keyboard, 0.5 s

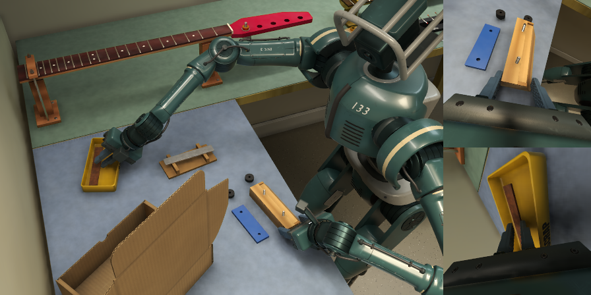R -358 1091 1010, -74 67 0, 67 74 1, 14. L 181 1093 782, -37 66 65, 84 -6 54, 58. Base. Camera 1116, 0 72 70, 100 1 0

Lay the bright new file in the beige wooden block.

R> d11 r18 L> x4
